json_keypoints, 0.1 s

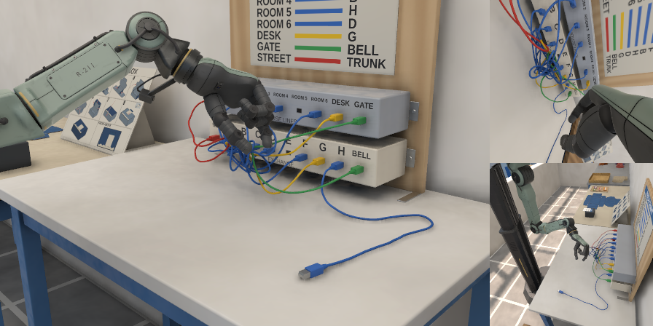R 400 -357 154, -27 -60 -75, 90 -44 2, 15, tips 20 32 148, 21 81 150, 8 53 89, -14 48 80. Base. Camera -422 -690 366, 88 38 -27, 39 -92 -2
{"arm": {"points": [432.8, -285.1, 243.8, 384.2, -349.4, 153.2, 416.0, -364.9, 154.0], "thumb": [19.8, 32.2, 148.4], "index": [20.7, 80.8, 150.0], "middle": [7.9, 52.6, 89.2], "ring": [-13.5, 48.1, 79.5]}, "base": [0.0, 0.0, 0.000]}

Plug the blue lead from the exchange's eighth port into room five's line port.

{"arm": {"points": [418.0, -325.9, 231.1, 353.3, -371.4, 139.1, 379.0, -396.2, 140.2], "thumb": [19.7, 31.8, 148.4], "index": [20.6, 81.0, 150.0], "middle": [7.8, 52.8, 88.9], "ring": [-13.5, 48.7, 79.2]}, "base": [-0.1, 0.0, 0.000]}
